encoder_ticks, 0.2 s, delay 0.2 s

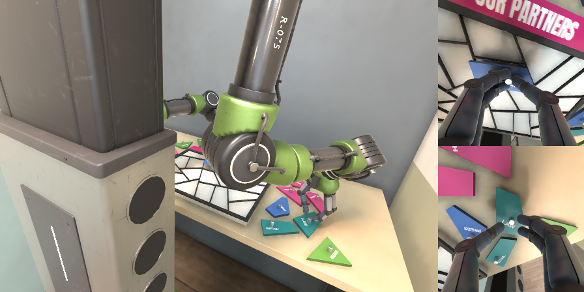R joints 40 -16 105 39 -97 79, 325 -335 848, 0 0 -100, -46 -89 0, 21, tips 0 -20 145, 12 18 146, -12 18 146. L joints -19 -4 97 35 -72 116, 437 37 865, 1 0 -100, 21 -98 1, 1, tips 0 9 145, 12 -9 147, -12 -9 146. Torso joints 744. Base. Camera -284 -296 1267, 83 40 -40, 46 -88 8
2502,1868,3242,2493,939,2952,21,0,-20,145,12,18,146,-12,18,146,1836,2004,3147,2450,1224,3363,1,0,9,145,12,-9,147,-12,-9,146,744,0,0,2048

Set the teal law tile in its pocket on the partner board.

2501,1867,3238,2493,944,2950,20,0,-18,145,12,17,146,-12,17,146,1838,2004,3140,2455,1230,3356,0,0,6,144,12,-6,146,-12,-8,146,744,0,0,2048
